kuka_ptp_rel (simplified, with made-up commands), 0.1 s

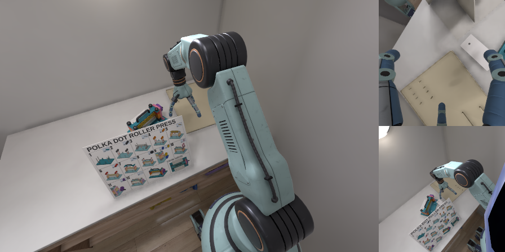R joints 2 43 75 -5 76 -15, 506 -39 154, -35 -8 -93, 90 25 -36, 142, tips 0 -92 141, 79 46 141, -79 46 141. Torso joints 290. Base. Head -26 54. Camera 37 178 732, 52 -25 -81, -44 -90 0

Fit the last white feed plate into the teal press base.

PTP_REL {A1 -2.57, A2 0.82, A3 -2.24, A4 0.00, A5 0.90, A6 0.53}
